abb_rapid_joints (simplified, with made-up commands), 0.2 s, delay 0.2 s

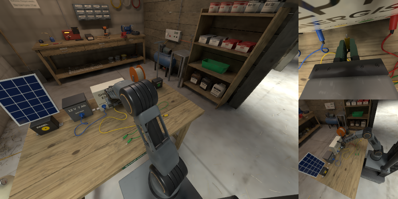R joints -6 27 97 -4 31 8, 609 46 65, 42 0 -91, 1 -100 0, 13. Torso joints 386. Base. Camera 10 121 601, 63 -41 -66, -55 -84 0
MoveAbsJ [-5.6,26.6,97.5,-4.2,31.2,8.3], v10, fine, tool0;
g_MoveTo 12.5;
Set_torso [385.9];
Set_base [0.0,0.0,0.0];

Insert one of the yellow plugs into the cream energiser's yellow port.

MoveAbsJ [-6.6,30.9,91.9,-4.7,32.3,9.5], v150, fine, tool0;
g_MoveTo 0.0;
